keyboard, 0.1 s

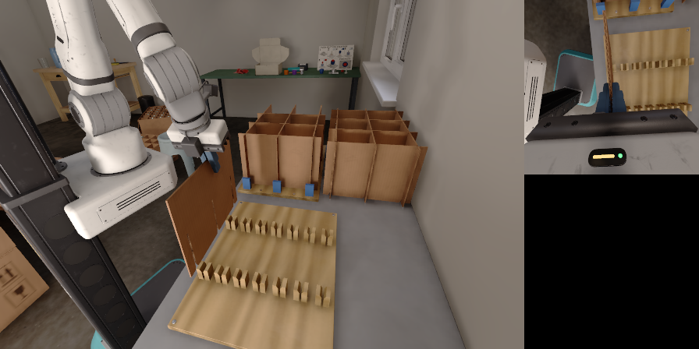R -128 269 495, 9 94 32, 96 0 -27, 3. Base. Camera 502, -3 52 86, 100 6 0

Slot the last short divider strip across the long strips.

> r24 x3
